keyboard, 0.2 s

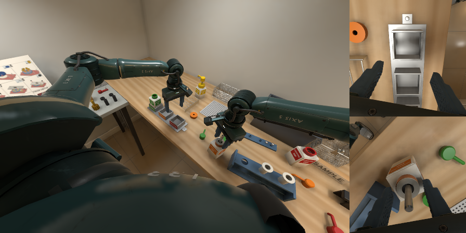R 196 429 265, 0 100 1, -29 -1 96, 48. L -1 417 461, 0 100 0, -85 0 -52, 76. Base. Camera 540, 0 73 69, 100 0 0

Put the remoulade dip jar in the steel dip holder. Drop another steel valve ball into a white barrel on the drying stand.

-
